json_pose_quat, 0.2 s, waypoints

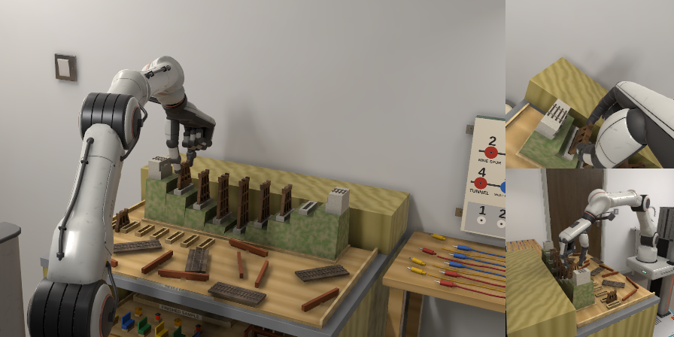R 800 262 1038, 1 0 -100, 100 3 1, 23, tips 21 37 176, 21 97 178, 9 65 89, -14 60 80, -31 60 72. Base. Camera -714 -717 1597, 85 43 -30, 46 -89 3
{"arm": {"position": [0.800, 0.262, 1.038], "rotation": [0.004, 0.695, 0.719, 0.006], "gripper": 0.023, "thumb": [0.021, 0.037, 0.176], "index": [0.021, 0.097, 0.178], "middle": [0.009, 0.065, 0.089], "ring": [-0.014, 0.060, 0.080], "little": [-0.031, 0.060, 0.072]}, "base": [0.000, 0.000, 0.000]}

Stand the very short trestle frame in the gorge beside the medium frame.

{"arm": {"position": [0.800, 0.262, 1.033], "gripper": 0.008, "thumb": [0.023, 0.056, 0.171], "index": [0.024, 0.078, 0.173], "middle": [0.009, 0.065, 0.088], "ring": [-0.014, 0.061, 0.079]}}
